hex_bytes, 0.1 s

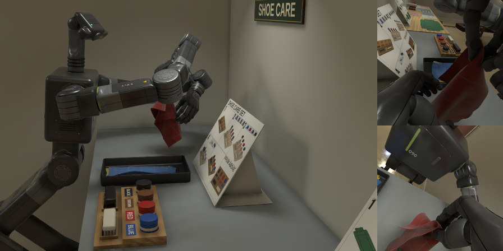R -99 319 1789, 0 99 17, -98 -3 17, 0, tips 15 39 124, 21 54 126, 4 55 126, -12 49 122, -28 50 109. L -57 432 1811, -69 71 -14, -24 -4 97, 62, tips 15 -8 124, 21 -85 125, 4 -85 125, -13 -86 122, -27 -88 109. Base. Camera 602, 0 25 97, 100 0 0

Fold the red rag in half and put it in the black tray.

800800800800800800FFF8008008008008008008008008008008008008008008008008008008008008006197FE7D580080081C800800800800801824800800827800800800800
